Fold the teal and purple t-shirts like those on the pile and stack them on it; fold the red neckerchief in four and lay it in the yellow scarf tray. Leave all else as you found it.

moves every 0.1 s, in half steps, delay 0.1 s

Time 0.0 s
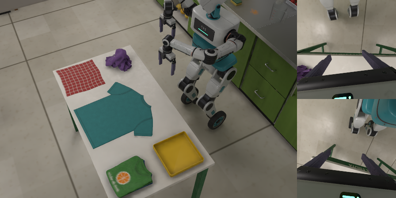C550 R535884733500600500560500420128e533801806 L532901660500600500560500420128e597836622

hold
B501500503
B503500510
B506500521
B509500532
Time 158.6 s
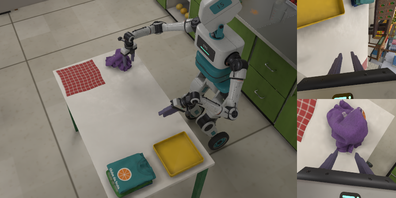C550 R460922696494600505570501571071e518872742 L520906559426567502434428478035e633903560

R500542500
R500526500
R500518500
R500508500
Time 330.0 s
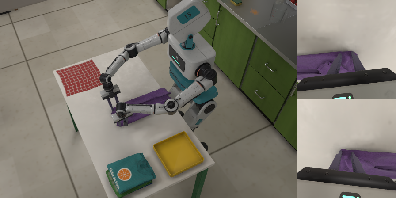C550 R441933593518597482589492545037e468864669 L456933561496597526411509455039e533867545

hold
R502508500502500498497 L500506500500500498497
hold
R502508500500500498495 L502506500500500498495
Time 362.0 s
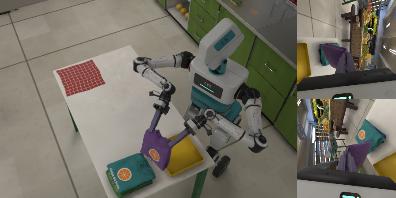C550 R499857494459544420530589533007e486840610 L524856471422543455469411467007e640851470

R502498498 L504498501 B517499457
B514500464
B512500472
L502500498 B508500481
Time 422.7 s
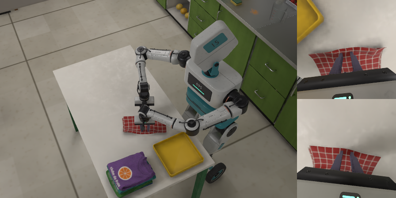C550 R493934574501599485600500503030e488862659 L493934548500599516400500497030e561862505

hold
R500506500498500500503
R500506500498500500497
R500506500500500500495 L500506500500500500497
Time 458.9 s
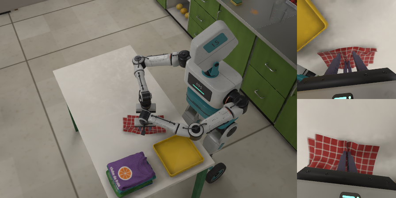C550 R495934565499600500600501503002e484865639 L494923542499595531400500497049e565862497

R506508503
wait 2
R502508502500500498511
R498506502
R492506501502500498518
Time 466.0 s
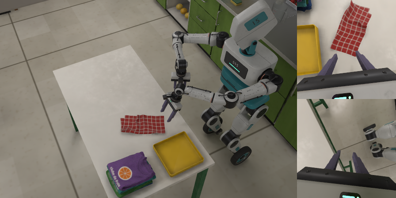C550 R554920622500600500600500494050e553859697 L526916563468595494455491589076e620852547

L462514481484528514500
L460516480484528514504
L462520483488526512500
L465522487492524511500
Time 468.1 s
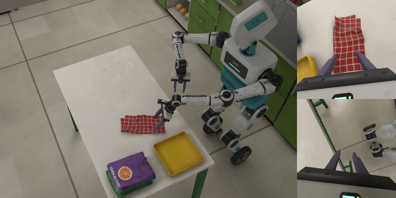C550 R554920622500600500600500494050e553859697 L509927557450587497495500600080e618861557

L502524500502498500500
L500520502
L500512500500500500500
hold
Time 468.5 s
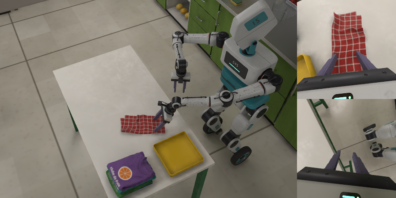C550 R554920622500600500600500494050e553859697 L510932557450587498494499600080e618863558

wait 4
L500500498
L498502498
hold
hold
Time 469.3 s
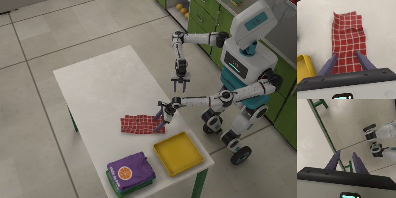C550 R554920622500600500600500494050e553859697 L510932556450587497494500600080e618863559

hold
hold
L502500502
L508502503500498502500
L514504502500496502500
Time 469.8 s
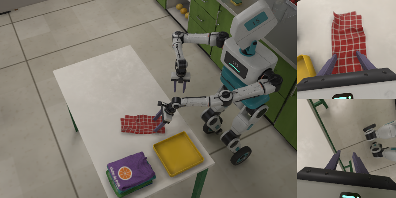C550 R554920622500600500600500494050e553859697 L510933557450587497494500600080e618863558

L520504503500494500500
L525508508500492500500
L531510508500490500500
L535514509500490498500
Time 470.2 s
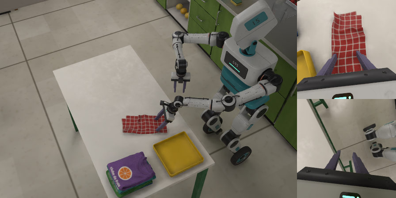C550 R554920622500600500600500494050e553859697 L513933558449586495490500599080e621864548

L537518509501490496500
L539522510501488496500
L541524510501488496500
L543526510501488494500
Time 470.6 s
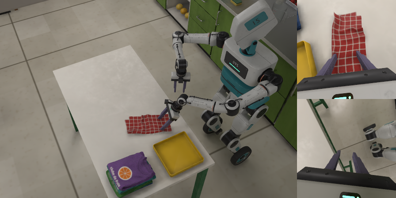C550 R555920622500600500600500494050e553859697 L520933560448585490481500598080e625865541

L543530512501488494500
L542532514501488494500
L544534514501488492500
L546536515503488490500
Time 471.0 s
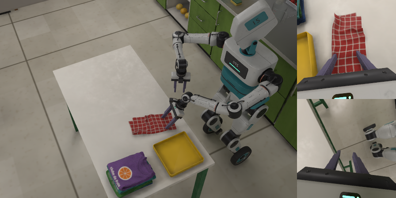C550 R555920622500600500600500494050e553859697 L527933562448584485473500596080e627865536

L546536515503488490500
L548538517503488490500
L548540519503488492500
L548540519503488490500
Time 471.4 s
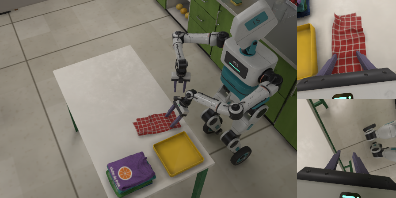C550 R555920622500600500600500494050e553859697 L535933565449584481465500594080e629865534

L548542519503488490500
L544542518503488490500
L542540516506490489500
L538540515506492489500
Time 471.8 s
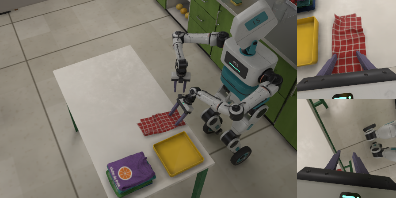C550 R555920622500600500600500494050e553859697 L542933568450584476457500590080e630866533

L533538513
L525538510505496491500
hold
hold
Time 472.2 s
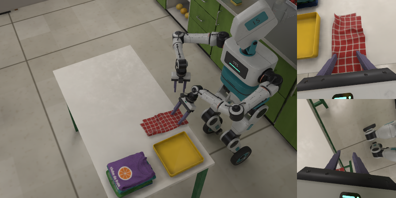C550 R555920622500600500600500494050e553859697 L546933570452584475453500588080e630866533

hold
L515534506
L519528509
L521524509
L517522506
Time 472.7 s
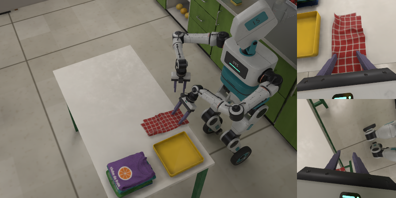C550 R555920622500600500600500494050e553859697 L547933570453584475453500588080e630866533

L513518506
L511516506
L511514506
hold
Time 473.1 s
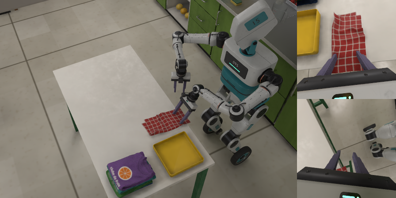C550 R555920622500600500600500494050e553859697 L549933571454585475453500588080e630866533

L508512503
L508512503
hold
L504512503
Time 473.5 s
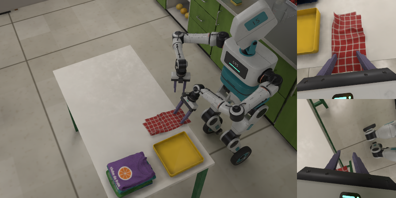C550 R554920622500600500600500494050e553859697 L550933572454586476453500588080e630866532

hold
hold
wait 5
R500500500500500502500 L506504503
R500500498498498502500 L506496503502498498500
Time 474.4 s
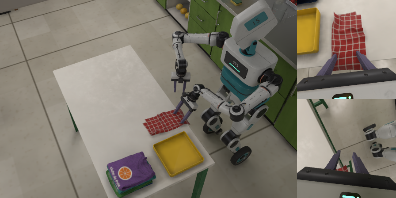C550 R554920622500600500600500494050e553859697 L550933572454586476452500588080e630866532

R500500498497498504500 L504486503504498501500
R501500496497498506503 L502478502504498501500
R503502496497496506500 L506476503506494503500
R503502494497494508500 L507478505507492505497
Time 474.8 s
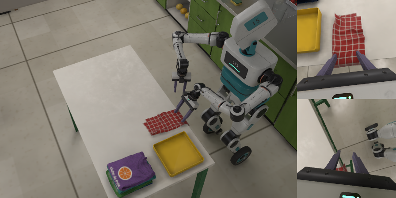C550 R555920621497600498600503496050e553859697 L552929572455586477451497587080e631865531

R503500492494492511500 L510480503511488508500
R506500489492488513500 L514482502517484510500
R506502487492488517500 L520482499520480513500
R508504485491488519504 L525484497522478513500
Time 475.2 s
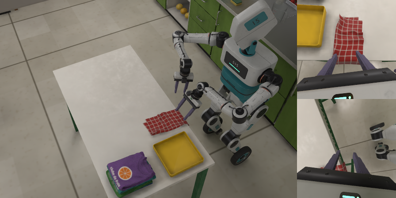C550 R555920619488599493599512503053e554860698 L554925573451585481443485580077e634865528

R510504483491486519500 L529484496522476515500
R509504481489486519500 L531486494522476515497
R511506479489486519500 L531488494524476516500
R511506479491486521503 L531488494524476516500
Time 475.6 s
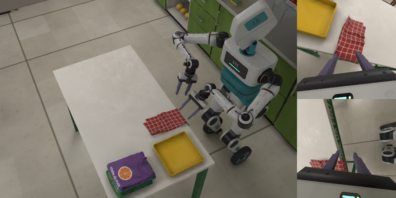C550 R557921616474595484595528511057e554861699 L561921572444582486432464564074e641869521

R511506477491486521500 L531490494522476513500
R511506477489486519500 L531494496522478513500
R509506479489486519500 L526496500522478515500
R509506479489486519503 L522498503522476515497
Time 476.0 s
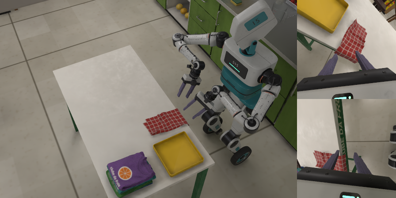C550 R560922611462589473588543519060e554864697 L568919571437577490428446544074e651874516

R511508477489486519500 L520502505522476513500
R511510477489486519500 L519508507522478513500
R512512475491488519500 L521514509520478515500
R512514475491488519503 L521520509520478515500
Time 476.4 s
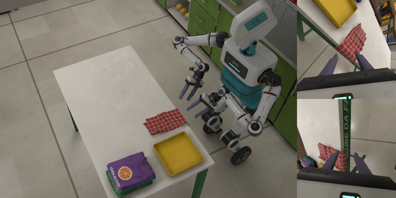C550 R562924606453580462579557524063e555868696 L572920572431571492429433520071e658881515

R512516475489486519500 L519526507522480513500
R512516475489486519500e505522491 L519530507522480513500
R509518477491486519500e505520491 L517530506520478515500
R509520479491486519503e507522495 L513532506520478515500
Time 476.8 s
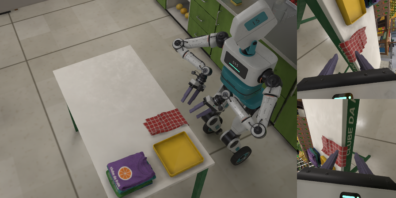C550 R565927600447570452567570526066e556873693 L577926574425565491435424497071e666890516

R506520485489486519500 L510532503520478513500
R504518488489488519500 L508530501518480515500
R497520492489492521500 L500526498510486518500
R493520493489496523500 L493522495501492520500
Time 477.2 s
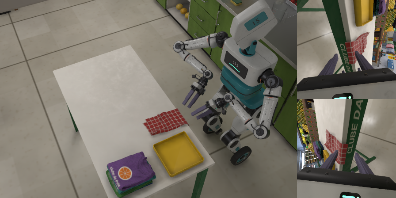C550 R566932597442557442553580527069e557878693 L579932575419558488446419476071e674899520

R487518492486498524500 L487520492493496523500
R483516492486498524503 L483518492488500525500
R481514489486500524500 L481514491486500524500e513514510
R479510489486500524500 L479510489486500526500e507512511
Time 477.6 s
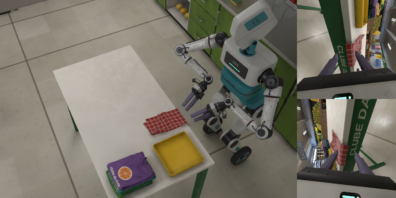C550 R562935595434540436537591519069e561885693 L575936573411542483462410480071e680904524

R477506489486500524500 L477506489486500526500
R477502489486500524500e506516483 L479502489486500524500
R481502491489500523500 L483502492487502522500
R485500492489500521500 L483502492489502521500
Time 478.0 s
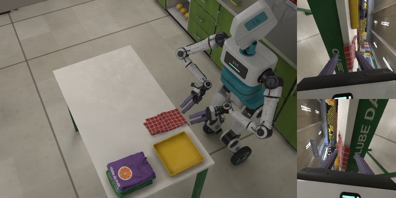C550 R558937592428520433519598509072e563890690 L571938570405522479480403489071e681907526

R487502492492500517500 L485500492492500517500
R487500494494500515500 L489500494492500515500
R490500497494500513500 L491500495492500513500
R495500495494500511500 L493500495494500511500
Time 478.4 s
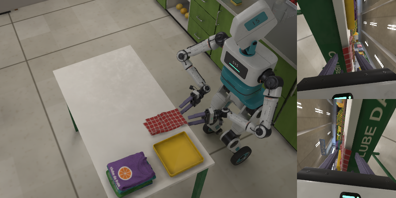C550 R555937591426506433506600503072e565893687 L568938569403508479493400497071e680909529

R495500495495500507500 L494500497497500508500
R494500497497500506500 L496500497497500506500
hold
hold
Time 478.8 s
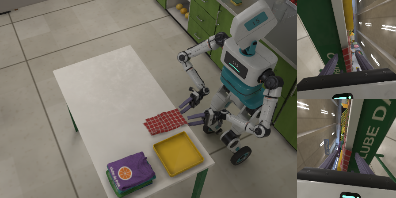C550 R554937590426500432500600500072e566895686 L567938568402501479499400499071e679910530

hold
R500496498500500500494 L497494494500500502495
R499494494500500500488 L494486485500498502489
R497492494 L494486487
R499490496500500500486 L497488495498500500489
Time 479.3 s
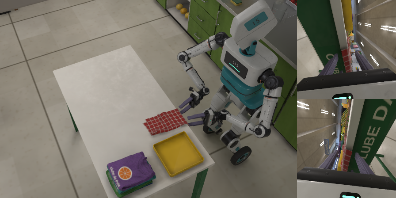C550 R554936590426500432500600500069e566895685 L566936567402501478500400499065e679910530

R498490500 L498490498
R500490502500500500495 L500492500500500500495
R502492502 L504492501
R504492503500500500495 L506492501500500500495
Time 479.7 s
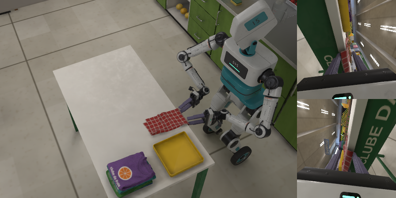C550 R554934589426500432500600500050e565894686 L565934566402500478499400500049e679909529

R506492503 L506492503
R506490503498500500495 L503490505500500502495
R504490503 L504490503
R504490501500500500496 L504490503500500500496
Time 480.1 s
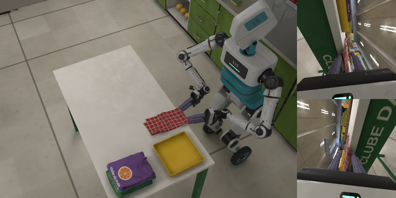C550 R555932590426500432500600500040e565894687 L567932567402500478500400500039e680909528

R502490500e495494495 L502490500
R502492500 L500490500
hold
R500498500
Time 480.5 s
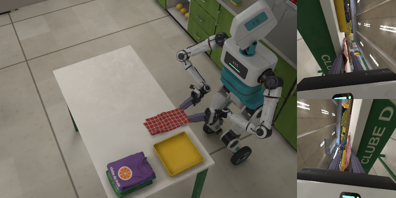C550 R555930590426500432500600500036e564893686 L567930567402500478500400500035e681909528

hold
hold
R498502500503500496492 L500502500503500496492
R498504500503500494484 L500504500505500493484
R500504500503500492500 L500504500505500493500
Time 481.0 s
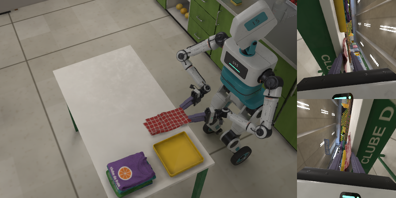C550 R555930590426501432501600501036e564892687 L567930567402501478499400499035e681908527

R500506500505500493486 L500506500503500492476
R500508500505500493500 L500508500503500492500
R500510500505500491488 L500508500505500493481e495492493
R500510500505500491500 L500508500505500493500
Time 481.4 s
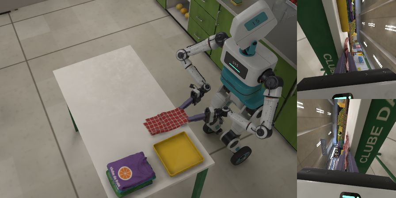C550 R555931590427507432507600504012e563891688 L567931567403508478493400496011e681908527

R500508500503500492500 L500510500505500491500
R500508500503500492500 L500510500505500491500
R500508500505500493500 L500506500503500492500
hold
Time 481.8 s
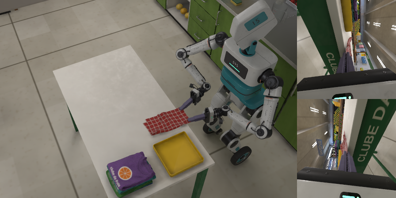C550 R555933590427514433513599507003e563890688 L567933567403515479486401492003e680907526

R500502500 L500502500
hold
hold
hold
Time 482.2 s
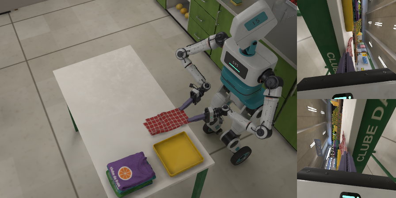C550 R555934590428516433515599508003e563890689 L567934567404517479485401492003e680906526

R498494500501500496500 L498494500502500498500
R498486498503500494500 L498486500503500494500
R494476497503500492500 L496476497503502492500
R492472497503500490500 L495468495505502493500
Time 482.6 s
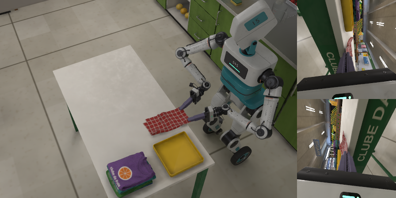C550 R555932590428519433517598509003e562889689 L567932567404520479482402491003e680906525

R489464494506500489500 L491462495505500491500
R487458494506502489500e479460503 L487456492506500489500
R483450492506500489500 L485452492506500489500
R479446489506500489500 L481446489508500489500
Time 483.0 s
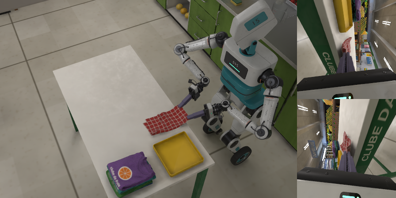C550 R552923589430527434526596513003e559882691 L564923565406527481475404487003e677902521

R477444489506500489500 L477444489508500489500
R476444486506500489500 L475444488506500489500e460460482
R474444486506500489500 L473446488506500489500
R474444486506500489500 L474444486506500489500
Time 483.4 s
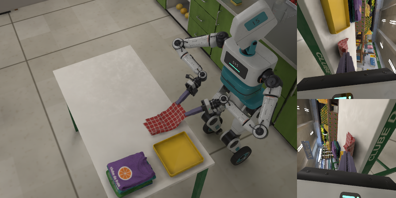C550 R547911586432536436534593517003e555872692 L559911563408536482467407483003e670894517

R476444486505500491500 L476444486505500491500
R476444486505500491500 L476444486505500491500
R474446484505500491500e490448497 L474446484505500491500
R472446484505500491500 L472446482503500490500
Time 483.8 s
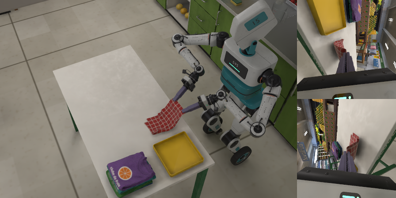C550 R541899583436544437541589521003e553862693 L554898560411544484460411479003e662886515

R472444482505500493500 L474446482503500492500
R476444484503500492500 L476444484505500493500
R478444485503500492500 L476444484505500493500
R476444484503500492500 L478442483503500492500
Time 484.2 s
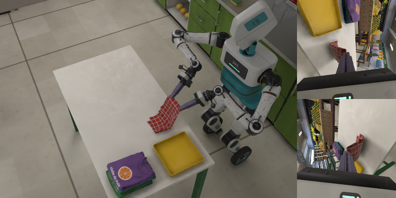C550 R535886579438549439546586523003e552852692 L548886556414550486454414476003e656877514

R478442483503500492500 L480442483503500492500
R480442483503500494500 L480442483503498494500
R482440483503500494500e501458482 L482440481503498494500e480456501
R484440484503500494500 L484440482503500494500e484452500
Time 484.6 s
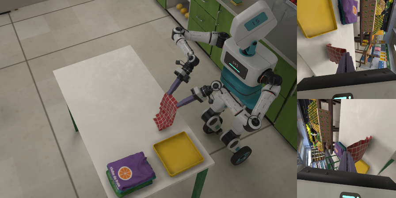C550 R531874576441554440550583525003e551844689 L544874553417554486450417474003e650868514

R490442482503500494500 L490440482503500496500
R495444481503500496500 L497444481503500496500
R501448482503500496500 L501448480503500496500
R505454480 L505456478503500496500
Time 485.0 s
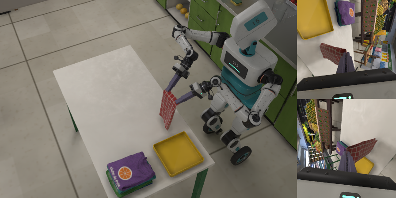C550 R529861572444558441553580527003e552836684 L542861548419557487447420473003e647858514

R507462481502500498500 L507462481
R506470483 L507470481500500498500
R506476487500500498500 L506476485500500498500
R503484490 L505482491502500498500
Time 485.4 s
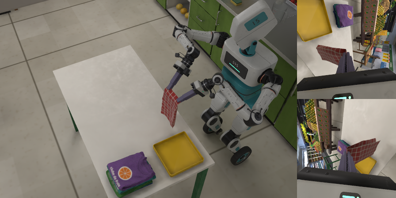C550 R530853568444559442555579528003e553832679 L543853544420559488446421472003e647853513

R503492494 L503492494
hold
hold
hold
